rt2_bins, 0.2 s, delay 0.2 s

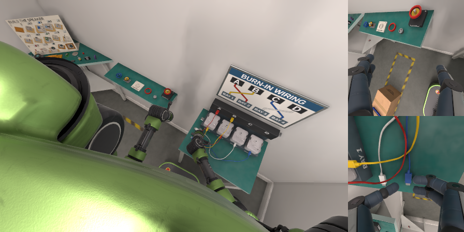R 401 20 43, 19 7 -98, -98 1 -19, 25, tips 0 -22 129, 12 21 130, -12 20 130. L 416 291 181, 37 51 -77, 19 -86 -48, 126, tips 0 75 145, 12 -74 147, -12 -74 147. Base. Camera 86 29 998, 38 20 -90, 46 -89 0

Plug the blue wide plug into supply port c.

0 128 128 124 124 132 130 204 128 128 128 128 128 128 128 128 128 128 128 128 128 128 128 0 128 128 128 128 128 128 128 128 128 128 128 128
